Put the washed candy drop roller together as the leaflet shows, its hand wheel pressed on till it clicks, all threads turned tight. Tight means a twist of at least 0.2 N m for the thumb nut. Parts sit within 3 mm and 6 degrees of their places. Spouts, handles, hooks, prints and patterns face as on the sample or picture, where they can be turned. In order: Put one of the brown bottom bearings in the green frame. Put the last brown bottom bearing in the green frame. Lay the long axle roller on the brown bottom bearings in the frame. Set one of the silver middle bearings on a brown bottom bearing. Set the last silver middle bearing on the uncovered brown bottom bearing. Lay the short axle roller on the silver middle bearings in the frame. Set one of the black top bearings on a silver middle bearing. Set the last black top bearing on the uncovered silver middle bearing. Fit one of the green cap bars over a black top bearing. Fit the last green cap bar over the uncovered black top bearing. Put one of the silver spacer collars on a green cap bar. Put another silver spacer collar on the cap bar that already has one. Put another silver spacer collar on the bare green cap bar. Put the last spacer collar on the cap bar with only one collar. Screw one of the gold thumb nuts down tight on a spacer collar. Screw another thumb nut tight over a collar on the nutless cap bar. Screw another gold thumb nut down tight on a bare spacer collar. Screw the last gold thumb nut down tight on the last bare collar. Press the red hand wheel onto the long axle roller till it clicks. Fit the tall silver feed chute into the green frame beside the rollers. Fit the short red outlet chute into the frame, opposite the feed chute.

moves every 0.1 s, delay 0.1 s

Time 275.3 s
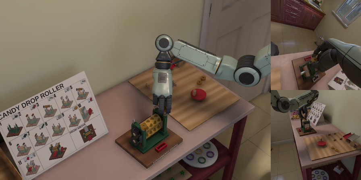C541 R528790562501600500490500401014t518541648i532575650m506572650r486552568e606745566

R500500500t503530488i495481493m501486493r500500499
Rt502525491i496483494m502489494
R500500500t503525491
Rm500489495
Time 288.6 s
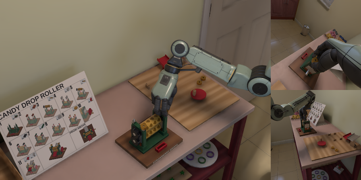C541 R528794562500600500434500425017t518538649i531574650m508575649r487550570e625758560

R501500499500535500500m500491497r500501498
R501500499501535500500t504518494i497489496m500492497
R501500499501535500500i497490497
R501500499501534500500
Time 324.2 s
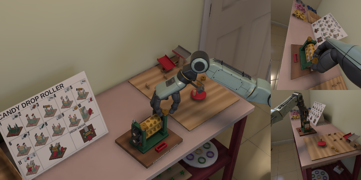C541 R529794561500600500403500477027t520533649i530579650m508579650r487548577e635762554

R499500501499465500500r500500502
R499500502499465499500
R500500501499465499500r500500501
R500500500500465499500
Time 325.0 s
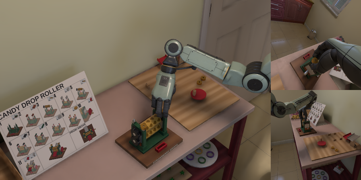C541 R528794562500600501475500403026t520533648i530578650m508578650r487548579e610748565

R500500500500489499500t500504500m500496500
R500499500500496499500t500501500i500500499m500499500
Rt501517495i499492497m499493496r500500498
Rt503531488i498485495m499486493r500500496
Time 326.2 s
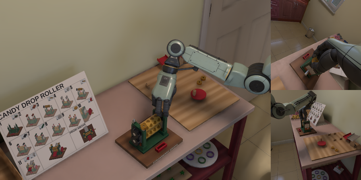C541 R529795562500600500445500416016t519539648i531573649m508575649r486550571e621756561

R501500500501532501500t505530488i497486495m499483493
R500500500501532501500t506532487i497485494m500483492r500501498
R500500500500532500500t506527490i497487495m500485493r500502499
R500500501500532500500t506525491i497488496m500486494
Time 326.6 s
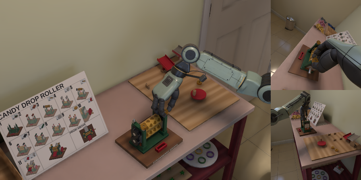C541 R529795561500600500412500452016t517539648i531573649m507575649r486551568e633761555

R501500501500532500500t507526491
R501500500501527500500t508528489i497486495m500484493
R501500500501520500500
R501500501500511500500t509532487i497484494m499482492
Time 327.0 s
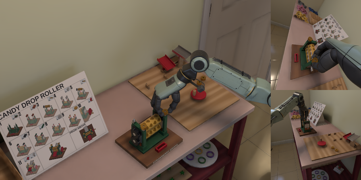C541 R529795561500600500400500494016t517539648i531573649m508575650r486552567e639764551

R501500501500504500500t510536484i497482493m499480490
hold
Rm499480490
Rt510536484
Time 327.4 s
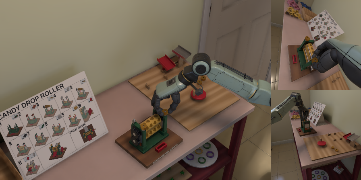C541 R529795561499600500400499500016t517539647i531573649m510575650r486552567e640764551

R501500500500506499500
R501500500500515499500
R501500500500520500500
R501500500500520500500t512536484i496481493
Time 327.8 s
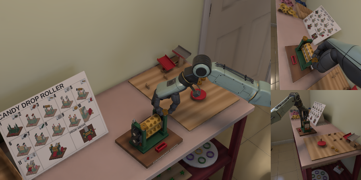C541 R529795561499600500402499519016t516539647i531573649m509575650r486552567e640764549

R501500501500514499500
R501500501500506499500
hold
hold
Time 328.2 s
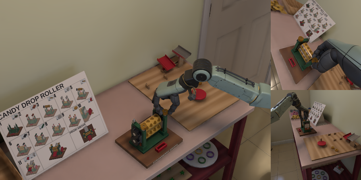C541 R528795561500600500405500531016t516539647i531573649m509575650r486552567e640764548

R501500501500509500500t514536484m497479490
R501500501500518499500
R501500500500521499500
R501500500501520500500t515536484i496479492m501484492
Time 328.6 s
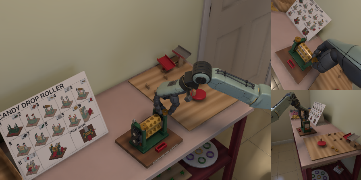C541 R529795561500600500413500550014t517539647i531574650m505571648r486552567e639764546

R501500500501513500500
hold
hold
R500500500500506499500
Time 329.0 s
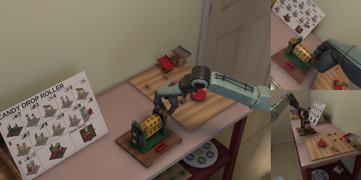C541 R529795561499600501419499559014t517539647i532574650m507571648r486552567e638764546

R500500500500512499500
R500500500500515500500t516537483i495478490
R499499498499514500500m500487493
R498499498500508500500i495475489m500493497
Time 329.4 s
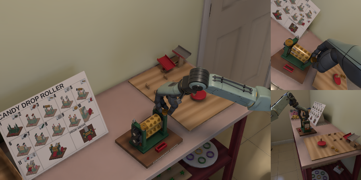C541 R529795562500600500432500573011t518540647i533576650m507565646r486552567e635763544

hold
R497499497500501500500
hold
R497499498500501500500
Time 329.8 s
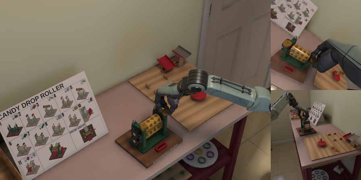C541 R529795562500600501433499575011t518540647i532576650m507566646r486552567e635763544

R497499497500506500500
R497499497500512500500
R497499497499514500500t517536483i494474489m500493497
R497499497499513500500
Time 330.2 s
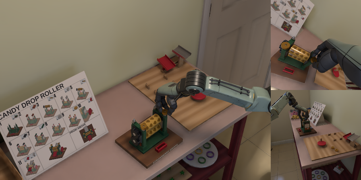C541 R529795562500600500444500583011t516541647i532576650m507566647r486552567e632762543

R496499497500508500500
R495499497m500499500
hold
hold
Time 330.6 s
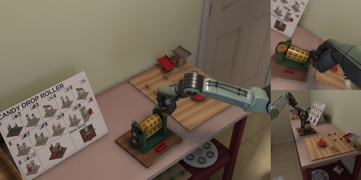C541 R530795562501600501450500587009t516541647i529577650m507562645r486552567e631761543

Rt511519494i499486496m500500499
R495499497t500499500i500499500
Ri500501500m500501500
hold
Rt502500500i499500500
Rt502500500i499501500m500502500
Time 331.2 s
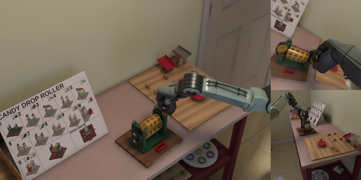C541 R530795562501600501451500587013t515539647i529579650m507563645r486552567e630761543

Rt502496500i500504500m500506501r500500501
Rt503494501i501505499m501514503r500498505
Rt504494501m502518504r500499506
Rt502497501i501500500m502517504r500499506
R499496500i501498500m501507502r500499506
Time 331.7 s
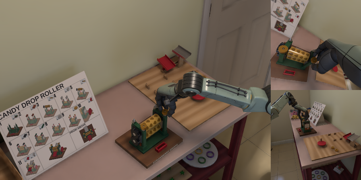C541 R529794561500600501450500587029t519533648i530584650m508579648r486551573e630761542

R500489500i501497500m500499501r500498505
R503483504500499500500t501500500r500498505
R507479512500496500500t501502500m499500500r500499502
R513487523500491500500t501510498i499497499m499498498r500500499
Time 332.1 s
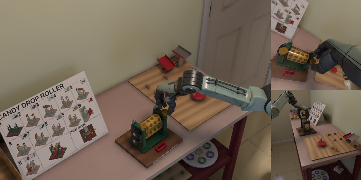C541 R529789563500600501449500586029t519532648i531581650m508581650r487548579e630761543

R519502535500487500500t500499500i500501500m500499500r500500501
R523512542500485500500t500504499i500497499m500495499r500500499
R524516543499484500500t501509498i500494499m500493499r500500497
R523518542500484500500t501515496i499492498m500492497
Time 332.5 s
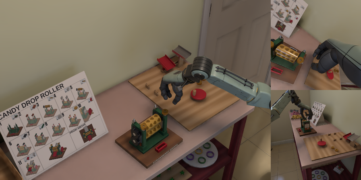C541 R538790578500600500432500574022t520537647i531579649m508578649r487549579e642765549

R522519541501485501500t499493501i500502501m500503501r500500502
R522520541500485501500t499488503
R523519542500484500500
R524518543501484500500
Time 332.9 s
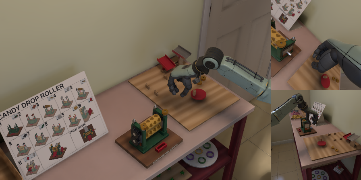C541 R548799597500600499416500555024t519535648i530579649m508579649r487549579e652766553

R523517543501484500500
R523517543500484500500t500499500
R522516543501485500500
R523516542501485500500
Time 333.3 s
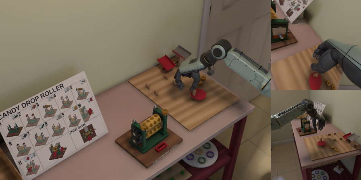C541 R558806617500600500405500533027t519533649i531579650m508579649r487549580e653766558

R523517542500484499500
R523517542501484499500
R523517542501484500500
R522517541500485500500
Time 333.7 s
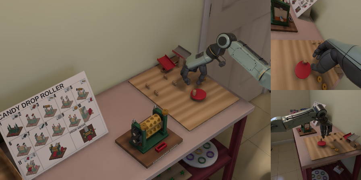C541 R568814635500600500400500508027t519533648i531579650m508579649r487549580e649763571

R520517539500486500500
R517514531501488500500
R512509521501492499500
R507505512501496499500
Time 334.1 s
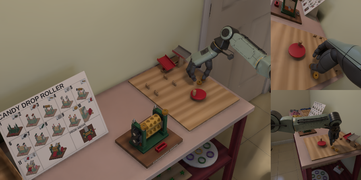C541 R576821651499600500401499488027t519533648i531579650m508579649r487549580e646757585

hold
hold
hold
hold
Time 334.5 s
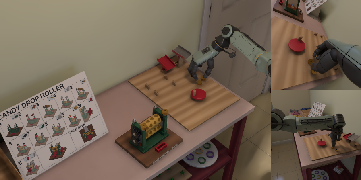C541 R577822653500600500401500486027t519533648i531579650m508579649r487549580e646757586

hold
R500500500500499500500
hold
hold
hold
